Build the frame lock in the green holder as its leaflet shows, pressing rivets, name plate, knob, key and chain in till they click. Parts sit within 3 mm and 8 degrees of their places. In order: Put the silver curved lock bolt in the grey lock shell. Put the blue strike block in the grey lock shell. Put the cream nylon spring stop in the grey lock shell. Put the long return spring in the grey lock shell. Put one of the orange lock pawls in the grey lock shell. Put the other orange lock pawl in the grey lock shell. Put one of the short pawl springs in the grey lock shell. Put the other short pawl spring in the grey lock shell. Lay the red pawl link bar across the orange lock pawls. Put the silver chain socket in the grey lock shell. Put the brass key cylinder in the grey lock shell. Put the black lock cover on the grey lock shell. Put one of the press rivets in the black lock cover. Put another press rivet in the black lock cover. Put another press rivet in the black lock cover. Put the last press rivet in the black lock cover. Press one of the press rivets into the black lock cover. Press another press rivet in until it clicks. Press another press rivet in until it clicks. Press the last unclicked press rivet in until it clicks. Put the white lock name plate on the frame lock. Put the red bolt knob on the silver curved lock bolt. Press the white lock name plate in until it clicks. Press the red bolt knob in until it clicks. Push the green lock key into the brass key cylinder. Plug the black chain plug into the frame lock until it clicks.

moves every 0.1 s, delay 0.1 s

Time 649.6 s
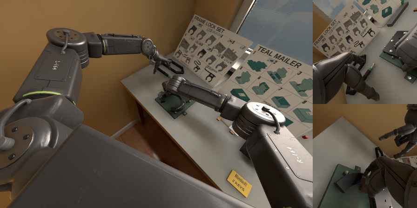C558 R517640358508600503469500595001t514529591i515548591m506536559r491534553l482534548e575579283 L511621388500600500410500456081t513511603i520411604m506410605r491467555l482467550e436553332

hold
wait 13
R501501498
hold
R501501497
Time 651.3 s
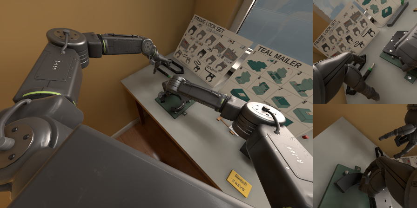C558 R517640358508600503469500595001t514529590i515548591m506536559r491534553l482534548e575579283 L511621388500600500410500456081t513511603i520411604m506410605r491467555l482467550e436553332

hold
R501501497
R501501497
hold
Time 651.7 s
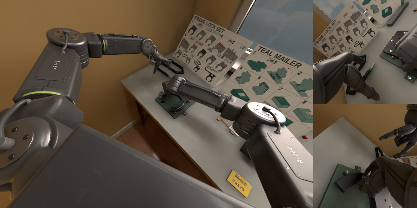C558 R517640357508600503469500595001t514529591i515548591m506536559r491534553l482534548e575579283 L511621388500600500410500456081t513511603i520411604m506410605r491467555l482467550e436553332

R501501497
hold
hold
hold
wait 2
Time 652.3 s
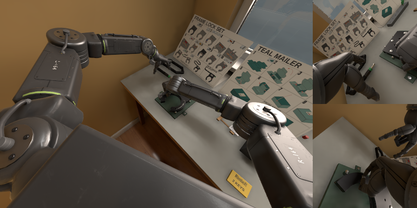C558 R517640357508600503469500595001t514529591i515548591m506536559r491534553l482534548e576579283 L511621388500600500410500456081t513511603i520411604m506410605r491467555l482467550e436553332

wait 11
R501501498t500502499
R501500499t500503498m500500499r500500499l501500499
R500500498
Rm500500498r500500498l500500498
R499500498i500497499
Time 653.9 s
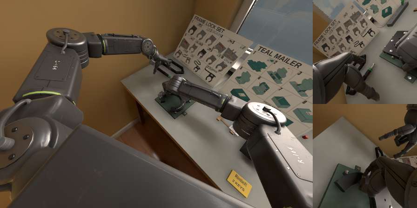C558 R517640357508600503469500595001t514529591i515548591m506536559r491534552l482533547e575579283 L511621388500600500410500456081t513511603i520411604m506410605r491467555l482467550e436553332

hold
R499500498
hold
hold
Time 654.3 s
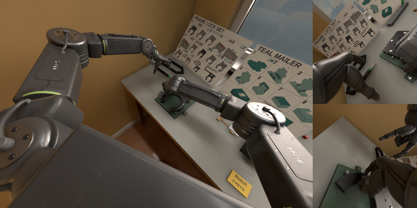C558 R517640357508600503469500595001t514529590i515548591m506536557r491534551l482534546e575579283 L511621388500600500410500456081t513511603i520411604m506410605r491467555l482467550e436553332

hold
R500500497
hold
hold
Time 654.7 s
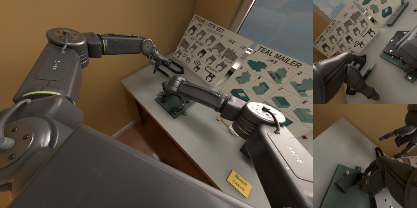C558 R517640357508600503469500595000t514529590i515549591m506536557r491534551l482534546e575579283 L511621388500600500410500456081t513511603i520411604m506410605r491467555l482467550e436553332

hold
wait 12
R501500498
R502500498
hold
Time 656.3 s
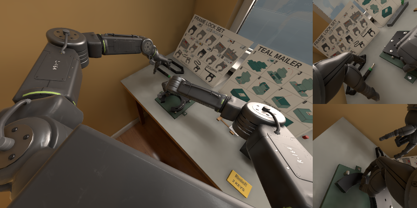C558 R517640357508600503469500595000t514530590i515549591m506536557r491534551l482534546e575579283 L511621387500600500410500456081t513511603i520411604m506410605r491467555l482467550e436553332

R503500498
hold
R502501498
R502502498
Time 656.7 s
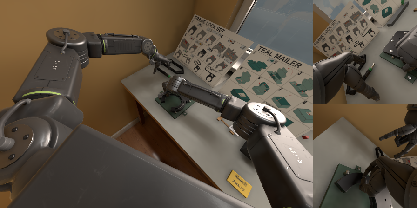C558 R517640357508600503469500595000t514530590i515549591m506536557r491534551l482534546e576579283 L511621387500600500410500456081t513511603i520411604m506410605r491467555l482467550e436553332

hold
Rt501502500i501495499m500501499r500501499
R502502498
hold
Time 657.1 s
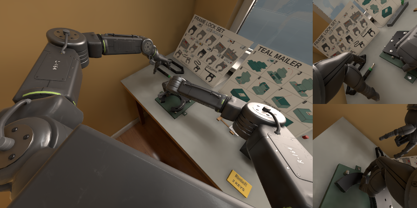C558 R517640357508600503469500595000t514530590i515549591m506537557r491535550l482534546e576580283 L511621388500600500410500456081t513511603i520411604m506410605r491467555l482467550e436553332

hold
hold
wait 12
R502501497
R502500497
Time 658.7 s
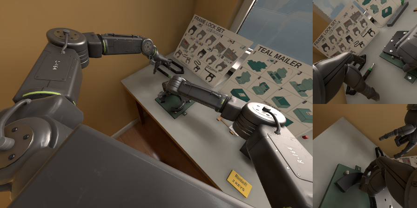C558 R517640357508600503469500595000t515530590i516549591m506537556r492535550l482534546e576580283 L511621388500600500410500456081t513511603i520411604m506410605r491467555l482467550e436553332

R501498498
R501497498
hold
hold
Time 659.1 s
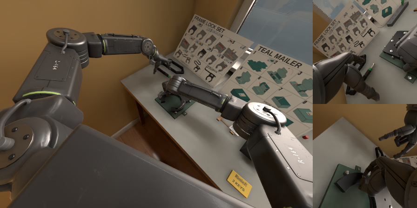C558 R517639357508600503469500595001t515530591i516549592m506537556r492535550l482534546e576579283 L511621387500600500410500456081t513511603i520411604m506410605r491467555l482467550e436553332

hold
hold
hold
hold
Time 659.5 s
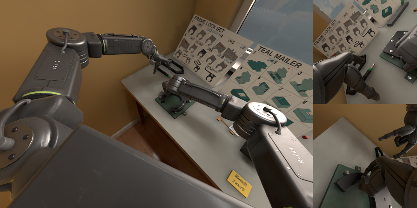C558 R517639357508600503469500595001t515530591i516548592m506537556r492535550l482534546e576579283 L511621387500600500410500456081t513511603i520411604m506410605r491467555l482467550e436553332

hold
Rt500502499
hold
Rm500499501r500500501
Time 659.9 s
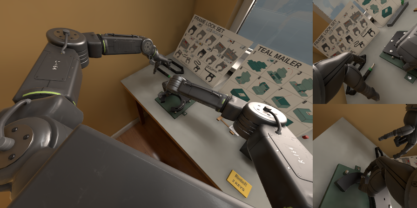C558 R517639357508600503469500595001t515529591i516548592m506537556r492535550l482534546e576579283 L511621388500600500410500456081t513511603i520411604m506410605r491467555l482467550e436553332

Rt500503499
hold
hold
hold
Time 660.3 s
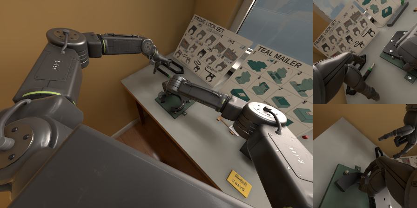C558 R517639357508600503469500595000t515529591i516548592m506536557r492535551l482534546e576579283 L511621388500600500410500456081t513511603i520411604m506410605r491467555l482467550e436553332

hold
hold
hold
hold
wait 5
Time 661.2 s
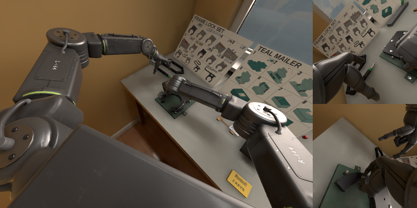C558 R517639357508600503469500595000t515529591i516548592m506536557r492535551l482534546e576579283 L511621388500600500410500456081t513511603i520411604m506410605r491467555l482467550e436553332

hold
R501500499496500501500
R501501499492500501500
R501501500492500501500
R500501499
hold
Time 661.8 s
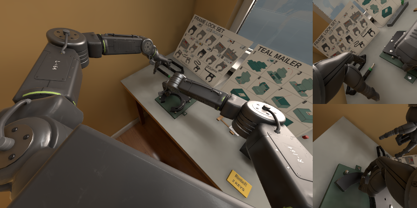C558 R517639357507600496469506595001t515529591i516547592m506536557r492535551l482534546e574578284 L511621388500600500410500456081t513511603i520411604m506410605r491467555l482467550e436553332

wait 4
Rr500500499
Rm500501499
hold
hold
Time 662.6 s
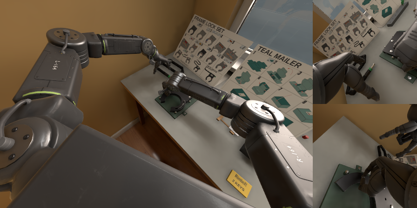C558 R517639357507600495469507595001t515529591i516547591m506537556r492535550l482533546e574578284 L511621388500600500410500456081t513511603i520411604m506410605r491467555l482467550e436553332

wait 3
Rt500502499i500499499
Rt500499500i500501500
hold
Rt500498500i500502500
Rt500497500i500503500
Rt500495500i499504500
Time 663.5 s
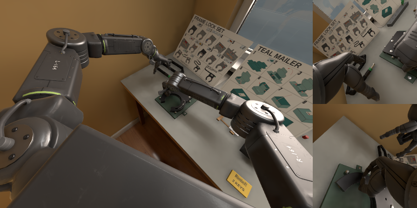C558 R517640357507600495469507595002t514528591i516549591m506537556r492535550l482533546e574578284 L511621388500600500410500456081t513511603i520411604m506410605r491467555l482467550e436553332

Rt500495500i499506500m500499503r500500502l500500501
Rm500499504l500499503
Rt500499499m500500505r500500503
Rl501500503
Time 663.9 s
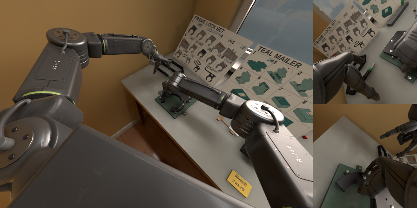C558 R517640357507600495469507595010t514523591i515554591m506536559r492535552l482533547e574578284 L511621388500600500410500456081t513511603i520411604m506410605r491467555l482467550e436553332

Rr500500502
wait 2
Rm500500501r500499501
R501497499
R501495499
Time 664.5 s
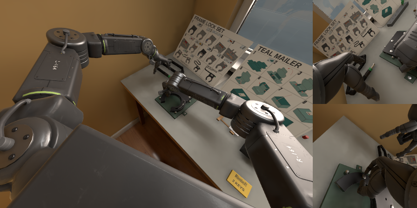C558 R517640357507600495469507595011t514523590i515555591m506537562r492534555l482533550e574578284 L511621388500600500410500456081t513511603i520411604m506410605r491467555l482467550e436553332

R503490499
R505485499
R506484500
R506486500e505490502
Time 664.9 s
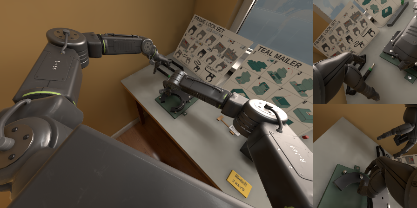C558 R518636357507600495469507595011t514523590i515555591m506537562r492534555l482533550e575577284 L511621388500600500410500456081t513511603i520411604m506410605r491467555l482467550e436553332

R506491500
hold
hold
hold
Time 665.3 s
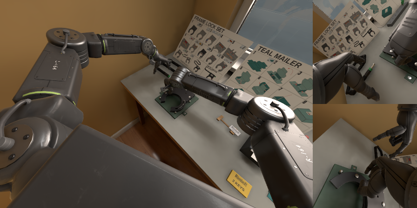C558 R520633357507600495469507595011t514523590i515555591m506537562r492534555l482533550e577575284 L511621388500600500410500456081t513511603i520411604m506410605r491467555l482467550e436553332

R500499498
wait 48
R499496499
R498493499
R497490498
R497489498
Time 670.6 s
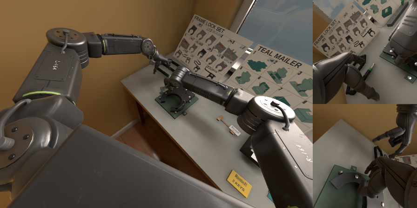C558 R519632357507600495469507595011t514523590i515555591m506537562r492534555l482533550e577574285 L511621388500600500410500456081t513511603i520411604m506410605r491467555l482467550e436553332

hold
hold
R500498499
hold
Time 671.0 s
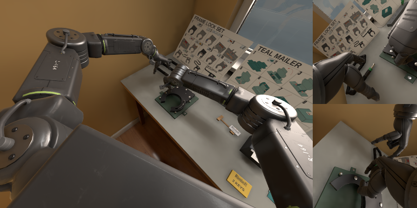C558 R518630357507600495469507595011t514523590i515555591m506537562r492534555l482533550e577573285 L511621388500600500410500456081t513511603i520411604m506410605r491467555l482467550e436553332

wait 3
Rt508504502i499506503m499499504r500500501
Rt528518501i499524508m499505522r500500513l500499503
Rt539533492i501546503m497538542r498516537l498504522
Rt533545479i505553490m499583525r493557542l491529537
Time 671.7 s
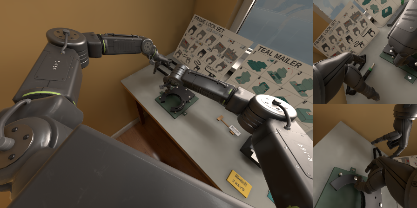C558 R518630357507600495469507595010t532531593i513571598m503537576r492533563l482532552e576573285 L511621388500600500410500456081t513511603i520411604m506410605r491467555l482467550e436553332

Rt510548471i507539484m501585501r494584515l487562524
Rt493536476i506516489m499553484l487563503
Rt492518486i504504496m499516489r500533485l489540488
Rt494504498i500493506m499497502l497511493
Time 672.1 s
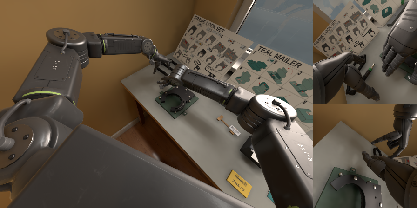C558 R518630357507600495469507595024t552583564i521617586m505624591r485614589l469593581e576573285 L511621388500600500410500456081t513511603i520411604m506410605r491467555l482467550e436553332

Rt498489508i494470519m499468515r501484510l499497502
Rt491477512i492443522m500428504r503445511l503471511
Rt481466509i495436513m501422474r505422484l511442497
Rt473464498i499450501m502447459r505437462l513442474
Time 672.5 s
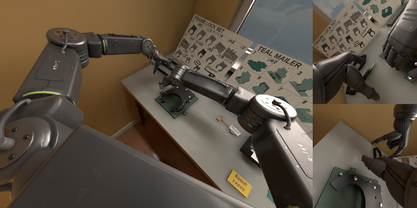C558 R518630357507600495469507595000t544571573i514578607m503571604r488580601l470581586e576573285 L511621388500600500410500456081t513511603i520411604m506410605r491467555l482467550e436553332

Rt479473496i501475497r503471462l505465466
Rt487486496m501497487l504490474
Rt495494498i501497499m500499495r500499494
Rt498498497r500500495l501500496
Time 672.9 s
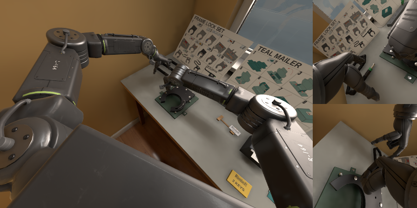C558 R518630357507600495469507595000t520539571i514542605m505537564r492533560l480533552e576573285 L511621388500600500410500456081t513511603i520411604m506410605r491467555l482467550e436553332

R500500499501500500500t499498498m500500499
R500501499502501501500
R499502500504501502500t499500499
R497504502506502504500t499501499
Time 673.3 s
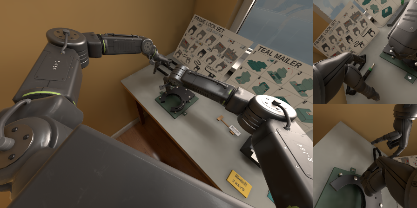C558 R518630358506600496469506595000t519536569i515539604m505537563r492534556l481533550e576573285 L511621388500600500410500456081t513511603i520411604m506410605r491467555l482467550e436553332

R496505503508502505500
R495506503510502506500
R495508503510501506500
R496509502509501505500
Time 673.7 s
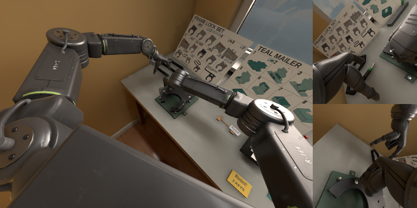C558 R517632359501600505471496596000t518537568i515538604m505537563r492534556l481533550e577576284 L511621388500600500410500456081t513511603i520411604m506410605r491467555l482467550e436553332

R497510501506501504500
R499509500504501502500
R500508499
R500505499
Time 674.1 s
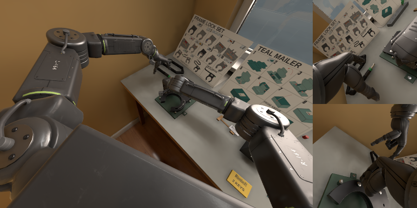C558 R515636360497599512473488595000t518537568i515538604m505537563r492534556l481533550e578581282 L511621388500600500410500456081t513511603i520411604m506410605r491467555l482467550e436553332

R500504499
R501502498
hold
R502499497
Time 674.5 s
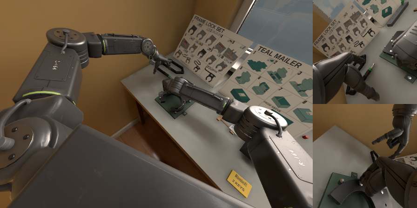C558 R515637360497599512473488595000t518537568i515538604m505537563r492534556l481533550e577582281 L511621388500600500410500456081t513511603i520411604m506410605r491467555l482467550e436553332

R502498497
R501498497
R501498497
R501497497
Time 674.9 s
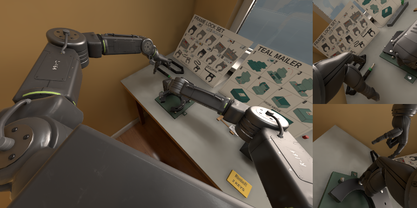C558 R516637360497599512473487595000t518537568i515538604m505537563r492534556l481533550e578582281 L511621388500600500410500456081t513511603i520411604m506410605r491467555l482467550e436553332

R501497497
R501496497
R501495498
R501494498
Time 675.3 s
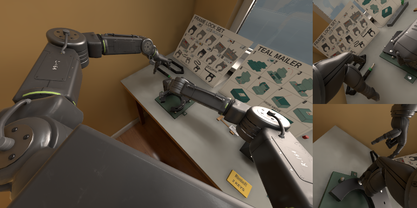C558 R516636359497599512473487595000t518537568i515538604m505537563r492534556l481533550e579582281 L511621388500600500410500456081t513511603i520411604m506410605r491467555l482467550e436553332

R501492497
R502489495
R503487494
R504488494e507491501
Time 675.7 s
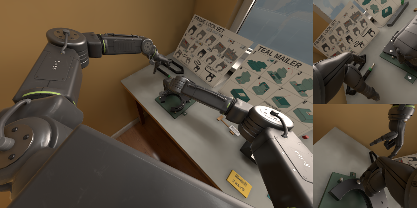C558 R516634359497599512473487595000t518537568i515538604m505537563r492534556l481533550e580581281 L511621388500600500410500456081t513511603i520411604m506410605r491467555l482467550e436553332

R503490495e505492501
hold
hold
hold
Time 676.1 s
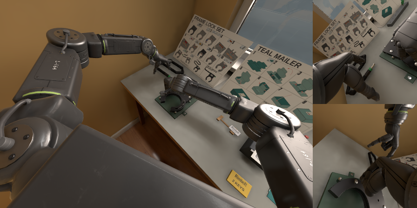C558 R517631357497599512473487595000t518537568i515538604m505537563r492534556l481533550e582579281 L510621388500600500410500456081t513511603i520411604m506410605r491467555l482467550e436553332

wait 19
R500504499
R500508498
R500510498
R500509498
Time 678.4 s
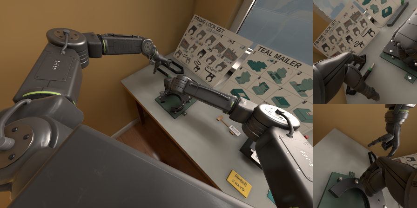C558 R517632358497599512473488595000t518537568i515538604m505537563r492534556l481533550e582579281 L510621388500600500410500456081t513511603i520411604m506410605r491467555l482467550e436553332

R501508498
R501506499
R501504498
R501503498
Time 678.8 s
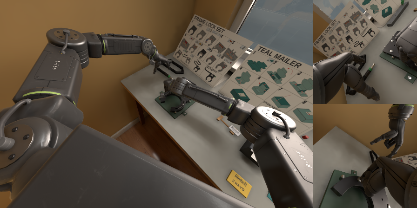C558 R517635357497599512473488595000t518537568i515538604m505537563r492534556l481533550e581581280 L511621388500600500410500456081t513511603i520411604m506410605r491467555l482467550e436553332

R501503497
R501505497
R501507496i499502501
R502510496499500500500
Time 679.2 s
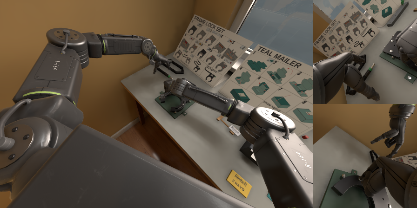C558 R517636357497599512473487595000t518537568i515539604m505537563r492534556l481533550e581581280 L510621388500600500410500456081t513511603i520411604m506410605r491467555l482467550e436553332

R502513496i499501500
R502512497i500499500
R502513496
R502514496i500497499
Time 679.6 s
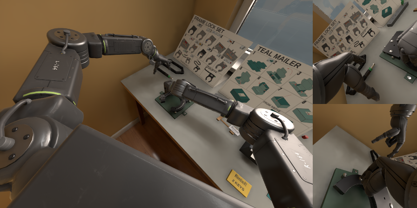C558 R517637357496599513473487595000t518537568i514543605m505537563r492534556l481533550e581582280 L511621388500600500410500456081t513511603i520411604m506410605r491467555l482467550e436553332

Ri500496499
Ri500498499
Ri500497499
Ri501495498
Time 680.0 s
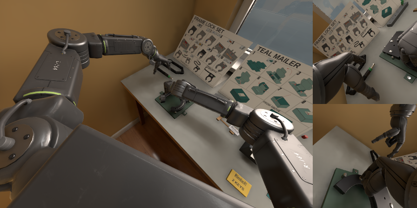C558 R514636355496599513473486595000t518537568i514543606m505537563r492534556l481533550e578582278 L507620385500600500410500456081t513511603i520411604m506410605r491467555l482467550e433552330

R502514497i500496499
hold
Ri500496499
R502510497i501495498
R502505498i501494498
R501496499i501493498
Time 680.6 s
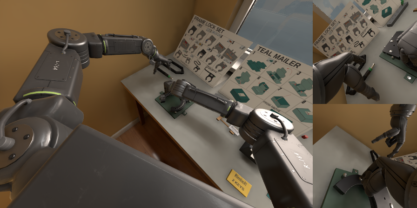C558 R514636355496599513473487595000t518537568i514543605m505537563r492534556l481533550e578582278 L507620385500600500410500456081t513511603i520411604m506410605r491467555l482467550e433552330

R501487500i501494498
R500482500i501493498
R499480500
R500486500i500501500e501490504
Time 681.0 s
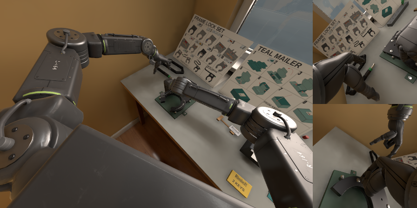C558 R517633357497599511473488595000t518537568i515537603m505537563r492534556l481533550e581581280 L511621387500600500410500456081t513511603i520411604m506410605r491467555l482467550e436553332

Ri499503501
Ri499504502
hold
hold
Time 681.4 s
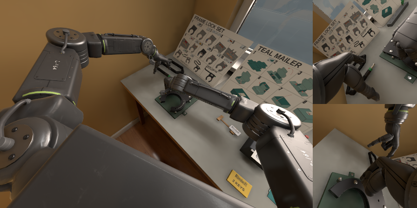C558 R517631358497599511473488595000t518537568i514540605m505537563r492534556l481533550e582578281 L511621388500600500410500456081t513511603i520411604m506410605r491467555l482467550e436553332

R500499498
hold
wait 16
R501505498
R501510498
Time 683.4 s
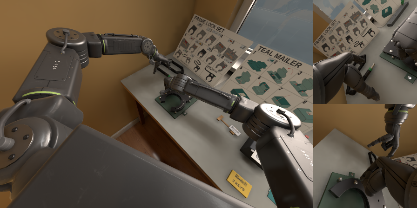C558 R517631358497599511473488595000t518537568i515539604m505537563r492534556l481533550e582578281 L511621388500600500410500456081t513511603i520411604m506410605r491467555l482467550e436553332

R501512498
R500511498
R500510498
R501509498
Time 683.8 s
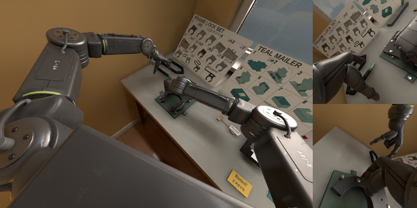C558 R517635357497599511473488595000t518537568i515539604m505537563r492534556l481533550e581580280 L510621388500600500410500456081t513511603i520411604m506410605r491467555l482467550e436553332

R501509498
R501509498
R501511497
R501514497500500500500i500502501
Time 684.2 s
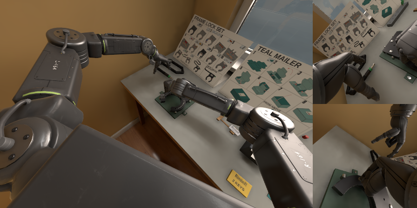C558 R517636358497599512473487595000t518537568i515539604m505537563r492534556l481533550e581582280 L511620388500600500410500456081t513511603i520411604m506410605r491467555l482467550e436553332

R501517497
R501520497
Ri500503501
hold
